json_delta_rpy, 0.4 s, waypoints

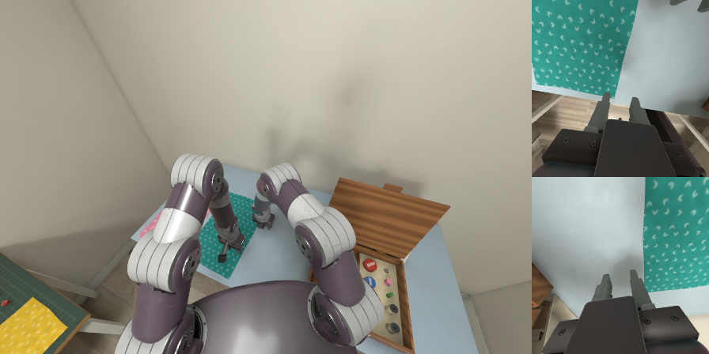R 455 -65 125, 13 -9 -99, 49 87 -1, 34. L 343 82 167, 1 0 -100, -49 -87 0, 37. Base. Camera 24 -9 936, 68 -9 -73, -14 -99 0

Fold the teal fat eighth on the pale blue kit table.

{"right": {"position": {"x": -0.4, "y": 0.2, "z": 0.2}, "rotation": {"roll": 0.1, "pitch": 0.0, "yaw": 0.0}}, "left": {"position": {"x": -0.4, "y": 0.2, "z": 0.2}, "rotation": {"roll": -0.1, "pitch": 0.0, "yaw": 0.0}}, "base": {"forward": 50.1, "left": 86.7, "turn_left": 0.1}}
